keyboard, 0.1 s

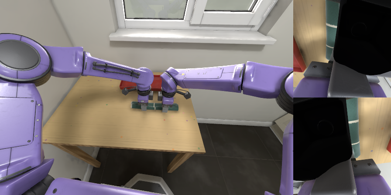R 101 495 357, 0 100 0, 9 0 100, 20. L -14 494 367, 0 100 0, -8 0 -100, 20. Base. Camera 534, 0 75 66, 100 0 0

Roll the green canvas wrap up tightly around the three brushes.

R> d1 f3 w12 L> d1 f3 w12
